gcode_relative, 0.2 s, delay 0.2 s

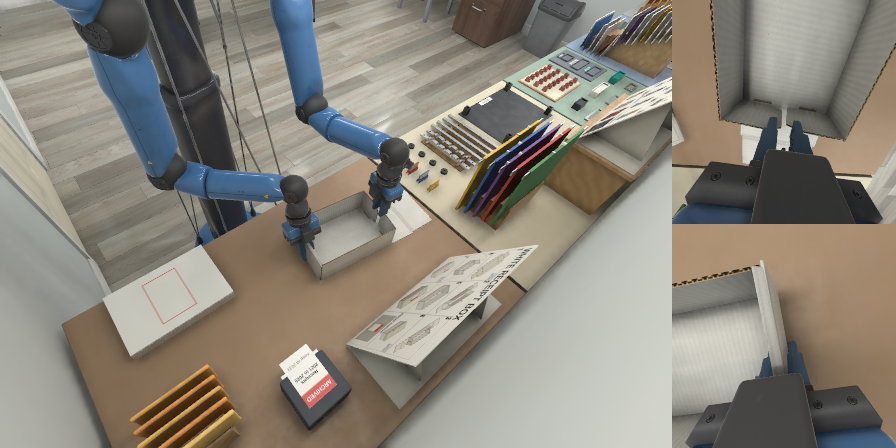R 399 -90 24, 29 -11 -95, -36 -93 0, 14. L 491 144 85, 1 0 -100, -93 36 -1, 21. Base. Camera 735 -500 914, -31 50 -81, 80 60 7

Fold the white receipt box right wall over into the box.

T1 G91 G1 X0.0 Y0.0 Z0.0 A0.0 B0.0 C0.0 S10.1
T2 G91 G1 X0.0 Y0.0 Z0.0 A0.0 B0.0 C0.0 S22.9
